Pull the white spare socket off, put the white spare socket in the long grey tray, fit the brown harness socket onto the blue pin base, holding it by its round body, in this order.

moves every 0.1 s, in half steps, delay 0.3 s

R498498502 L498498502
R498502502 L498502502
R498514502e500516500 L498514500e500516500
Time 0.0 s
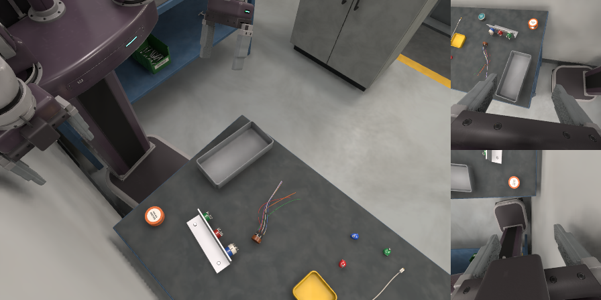C562 R427608303499600501443500418094e390509343 L494621371481582446426524563094e468516417

R498530500e500532500 L498530500e498532500
R498542500e500544500 L498542502e500544500
R498552502e504546496 L498550502e506548498
R498552502e504546496 L498552502e506548498
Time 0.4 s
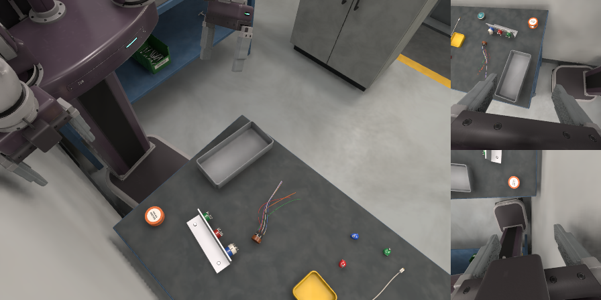C562 R427610303499600501443500418094e390510343 L494623371481582446426524563094e468518417

R500546502e502544498 L500546500e504546498
R498542502e500544500 L498542502e500544500
R498540502e500544500 L498542502e500542500
R498540500e500542500 L498540502e500542500
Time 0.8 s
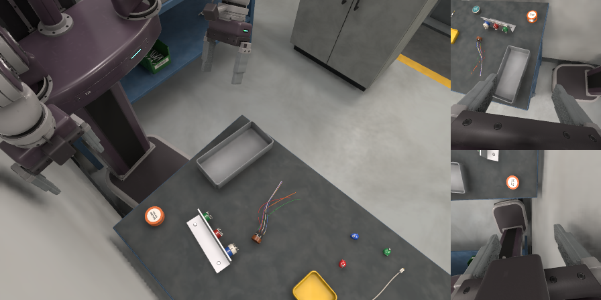C562 R427621303499600501443500418094e391519342 L494634371481582446426524563094e469527417

R498538500e500542500 L498538500e498542500
R498540502e498542502 L498540500e498542500
R498536502e496542504 L498536502e496540502
R498524502e494536506 L498524502e490532504
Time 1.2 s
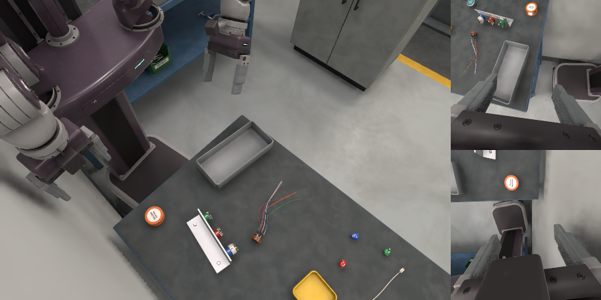C562 R427630303499600501443500418094e391528342 L494643371481582446426524563094e469536417

Re496520504
hold
hold
hold
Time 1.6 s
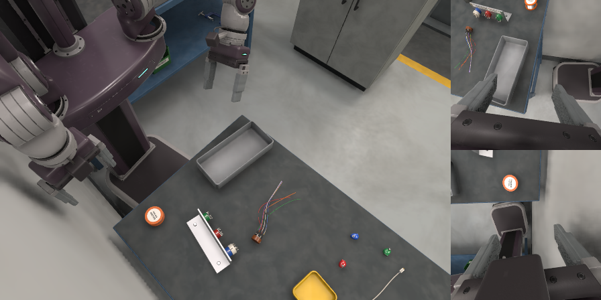C562 R427636303499600501443500418094e390537343 L494649371481582446426524563094e468545417

hold
L504502476498502498497
L509506448496504496492
L513510420496506496500
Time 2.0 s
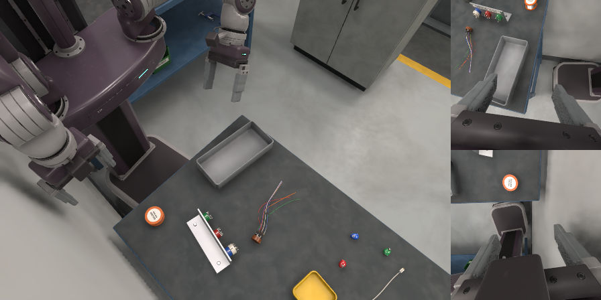C562 R427636303499600501443500418094e390538343 L494649371481582446426524563094e468545418

L518510404494506496494
L522510396492508494500
L520510396492508494495
L520510396492506494500
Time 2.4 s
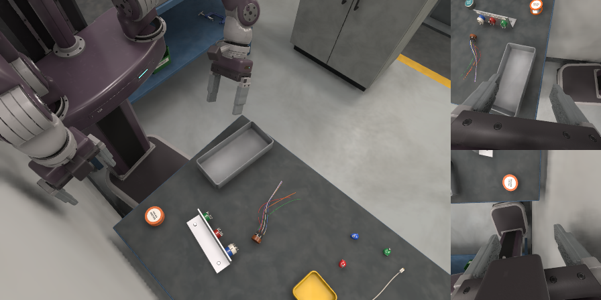C562 R427636303499600501443500418094e390538343 L496651358481581445429527565080e470548412

L520510398492506492495
L520510396492506492500
L520510396492506494495
L522510396492506494500
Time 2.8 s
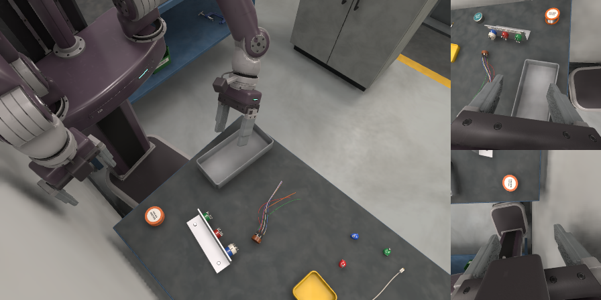C562 R427636303499600501443500418094e390538343 L501654336480579443434532567070e475555400

L522512398492508492494
L518514396490508492500
L514520400490506494495
L505532410490506494500
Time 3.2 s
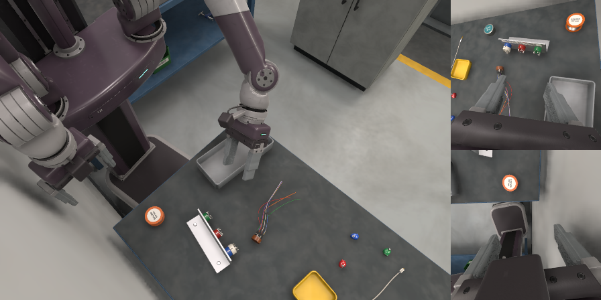C562 R427636303499600501443500418094e390538343 L505657315480578441439538570059e479565388

L497542420490506492495
L489552432492508492500
L485554442492506494497
L487546456492504494500
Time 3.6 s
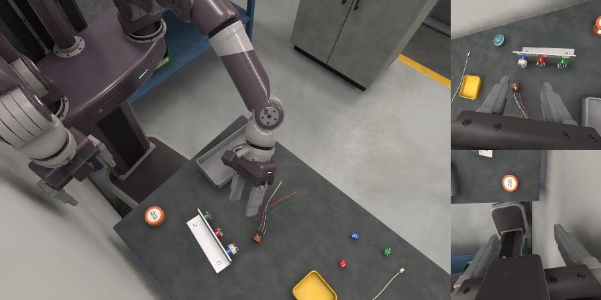C562 R427636303499600501443500418094e390538343 L507663294480576438445544571049e481579377

L491534468494504496500
L494518484
hold
L500498502
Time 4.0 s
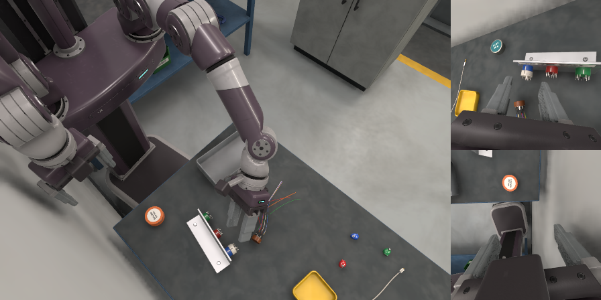C562 R427636303499600501443500418094e390538343 L505674283480574436450549572046e481594369

hold
hold
hold
hold
L500496504
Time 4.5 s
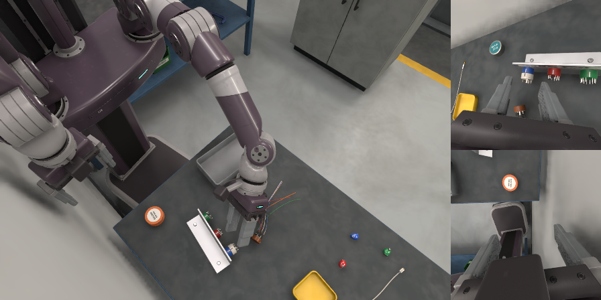C562 R427636303499600501443500418094e390538343 L504676281480574435451549571046e481597368

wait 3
L496512494498500498494
L492526484498500498491
L490532480500500500500
L492528478500500500497
